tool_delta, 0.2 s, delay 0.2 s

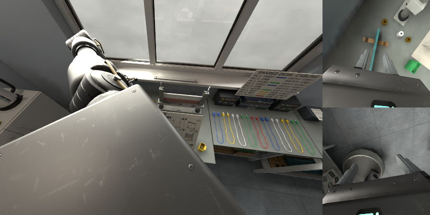R 239 954 -393, 0 100 0, -17 0 -99, 110. L -218 724 613, 36 93 9, 26 -1 -97, 40. Base. Head 55 57. Camera 1608, 0 83 55, 100 0 0

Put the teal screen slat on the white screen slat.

R500500500 L488498517500500499500 B500500500
